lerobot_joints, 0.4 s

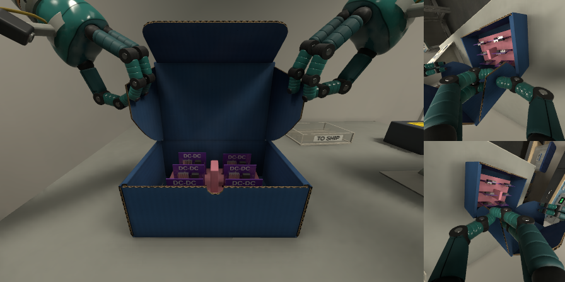R joints 79 75 -58 105 121 -65 -61, 454 -141 1048, 1 63 -78, -25 75 61, 0, tips 0 -6 143, 12 0 144, -12 11 148. L joints 64 58 -34 101 105 -80 -55, 464 114 1034, -1 -64 -77, 29 74 -61, 3, tips 0 11 128, 12 -7 133, -12 -9 132. Torso joints 477. Base. Head 0 22. Camera 200 0 1068, 93 0 -37, 0 -100 0
{"right_j1.pos": 78.7, "right_j2.pos": 74.6, "right_j3.pos": -58.0, "right_j4.pos": 105.3, "right_j5.pos": 121.1, "right_j6.pos": -64.9, "right_j7.pos": -60.6, "right_grip.pos": 0, "right_thumb_x.pos": 0.0, "right_thumb_y.pos": -6.2, "right_thumb_z.pos": 143.4, "right_index_x.pos": 11.5, "right_index_y.pos": 0.0, "right_index_z.pos": 144.1, "right_middle_x.pos": -11.5, "right_middle_y.pos": 10.8, "right_middle_z.pos": 147.6, "left_j1.pos": 63.8, "left_j2.pos": 57.9, "left_j3.pos": -33.6, "left_j4.pos": 101.3, "left_j5.pos": 105.2, "left_j6.pos": -80.5, "left_j7.pos": -55.4, "left_grip.pos": 2, "left_thumb_x.pos": 0.0, "left_thumb_y.pos": 11.4, "left_thumb_z.pos": 128.1, "left_index_x.pos": 11.5, "left_index_y.pos": -7.5, "left_index_z.pos": 133.3, "left_middle_x.pos": -11.5, "left_middle_y.pos": -9.3, "left_middle_z.pos": 132.0, "t1.pos": 477.0, "forward.pos": 0.0, "left.pos": 0.0, "turn_left.pos": 0.0, "pan.pos": 0.0, "tilt.pos": 21.9}

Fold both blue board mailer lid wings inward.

{"right_j1.pos": 79.9, "right_j2.pos": 73.5, "right_j3.pos": -60.4, "right_j4.pos": 106.0, "right_j5.pos": 122.3, "right_j6.pos": -61.0, "right_j7.pos": -42.6, "right_grip.pos": 0, "right_thumb_x.pos": 0.0, "right_thumb_y.pos": 3.8, "right_thumb_z.pos": 138.4, "right_index_x.pos": 11.5, "right_index_y.pos": -3.0, "right_index_z.pos": 143.1, "right_middle_x.pos": -11.5, "right_middle_y.pos": -9.2, "right_middle_z.pos": 137.6, "left_j1.pos": 63.7, "left_j2.pos": 56.5, "left_j3.pos": -34.8, "left_j4.pos": 101.9, "left_j5.pos": 106.0, "left_j6.pos": -77.2, "left_j7.pos": -37.6, "left_grip.pos": 0, "left_thumb_x.pos": 0.0, "left_thumb_y.pos": 3.6, "left_thumb_z.pos": 125.2, "left_index_x.pos": 11.5, "left_index_y.pos": 3.8, "left_index_z.pos": 124.0, "left_middle_x.pos": -11.5, "left_middle_y.pos": 3.5, "left_middle_z.pos": 124.7, "t1.pos": 476.9, "forward.pos": 0.0, "left.pos": -0.1, "turn_left.pos": 0.0, "pan.pos": 0.0, "tilt.pos": 21.9}
